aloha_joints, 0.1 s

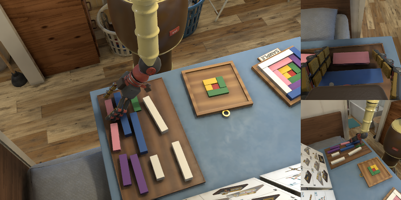R joints 39 40 33 99 83 -42 -11, 324 -468 37, -27 -63 -73, -91 41 -1, 103. Torso joints 398. Camera 966 -683 1046, -46 30 -84, 62 78 -6
[0.675, 0.697, 0.582, 1.725, 1.452, -0.724, -0.184, 0.78, 0.398]

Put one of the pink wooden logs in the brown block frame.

[0.675, 0.697, 0.582, 1.725, 1.452, -0.724, -0.184, 0.61, 0.398]
